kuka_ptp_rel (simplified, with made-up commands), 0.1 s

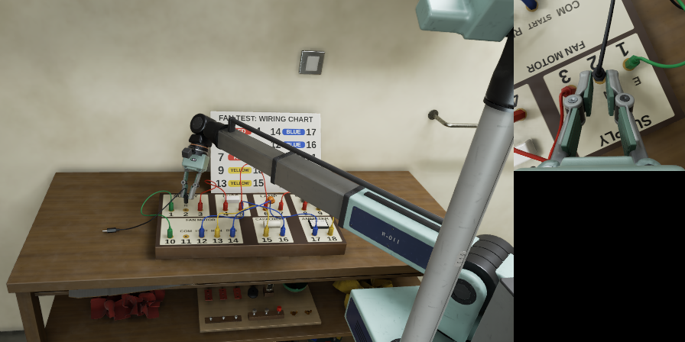R joints -35 89 221 221 32 -107 -116, 665 575 101, -54 24 -81, 41 91 0, 14. Torso joints 647. Base. Camera -560 622 884, 85 -18 -49, -16 -98 9

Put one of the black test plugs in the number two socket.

PTP_REL {A1 0.02, A2 -0.21, A3 0.0, A4 0.0, A5 -0.04, A6 0.17, A7 -0.13}
GRIP(0.3)
